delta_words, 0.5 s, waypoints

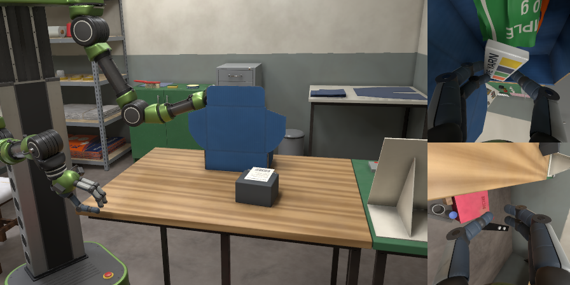R -363 501 1003, 78 61 -10, 59 -79 -16, 18, tips 0 -18 145, 12 17 147, -12 17 146. L 132 443 1419, 44 79 -43, 59 11 80, 39, tips 0 30 145, 12 -31 147, -12 -22 145. Base. Camera 1344, -1 30 96, 100 2 0

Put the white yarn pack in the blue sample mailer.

R right 0 tipaway 0 open 1t500500500i500500500m500500500 L left 1 down 12 near 1 close 15t500493498i500512497m500500500
